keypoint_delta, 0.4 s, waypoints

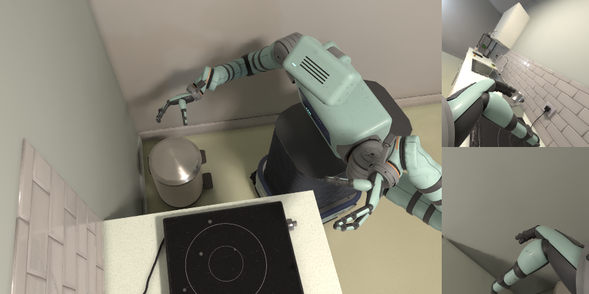R -148 1147 679, -19 27 -95, -96 15 23, 81, tips 13 -10 103, 18 89 104, 3 90 105. L 251 755 256, -99 14 -7, -7 4 100, 81, tips 13 10 103, 18 -89 104, 3 -89 105. Camera 1976, 2 89 45, 100 -2 0

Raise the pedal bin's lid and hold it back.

R557659612418592535461587619 L500500500500500499501500499
